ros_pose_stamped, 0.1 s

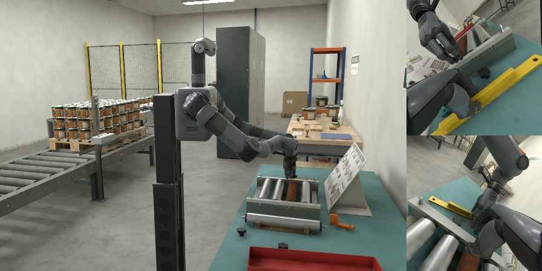R 506 203 100, 0 3 -100, 13 99 3, 34, tips 16 22 124, 26 72 125, 6 72 125, -13 40 67. L 520 333 29, 1 -3 -100, -10 99 -3, 8, tips 17 -34 123, 25 -59 124, 6 -58 124, -14 -43 57. Base. Camera 354 -1619 666, -17 97 -19, 99 17 -1
right_pose: {position: {x: 0.5065, y: 0.2029, z: 0.1002}, orientation: {x: 0.066, y: 0.998, z: 0.017, w: 0.001}}
right_gripper: {position: 0.0336}
right_thumb: {thumb_x: 0.0162, thumb_y: 0.0217, thumb_z: 0.1236}
right_index: {index_x: 0.0258, index_y: 0.0721, index_z: 0.1245}
right_middle: {middle_x: 0.0056, middle_y: 0.0716, middle_z: 0.1250}
right_ring: {ring_x: -0.0131, ring_y: 0.0402, ring_z: 0.0667}
left_pose: {position: {x: 0.5196, y: 0.3331, z: 0.0293}, orientation: {x: -0.052, y: 0.999, z: -0.016, w: 0.005}}
left_gripper: {position: 0.0077}
left_thumb: {thumb_x: 0.0173, thumb_y: -0.0344, thumb_z: 0.1226}
left_index: {index_x: 0.0246, index_y: -0.0589, index_z: 0.1244}
left_middle: {middle_x: 0.0056, middle_y: -0.0583, middle_z: 0.1241}
left_ring: {ring_x: -0.0136, ring_y: -0.0431, ring_z: 0.0566}
base: {forward: 0.0000, left: 0.0000, turn_left: 0.000}

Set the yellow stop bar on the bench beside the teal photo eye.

right_pose: {position: {x: 0.5067, y: 0.2021, z: 0.1001}, orientation: {x: 0.066, y: 0.998, z: 0.018, w: 0.001}}
right_gripper: {position: 0.0338}
right_thumb: {thumb_x: 0.0163, thumb_y: 0.0216, thumb_z: 0.1235}
right_index: {index_x: 0.0256, index_y: 0.0722, index_z: 0.1245}
right_ring: {ring_x: -0.0132, ring_y: 0.0402, ring_z: 0.0662}
left_pose: {position: {x: 0.5194, y: 0.3333, z: 0.0284}, orientation: {x: -0.052, y: 0.999, z: -0.015, w: 0.004}}
left_gripper: {position: 0.0092}
left_thumb: {thumb_x: 0.0171, thumb_y: -0.0342, thumb_z: 0.1225}
left_index: {index_x: 0.0245, index_y: -0.0593, index_z: 0.1241}
left_middle: {middle_x: 0.0056, middle_y: -0.0589, middle_z: 0.1239}
left_ring: {ring_x: -0.0135, ring_y: -0.0432, ring_z: 0.0566}
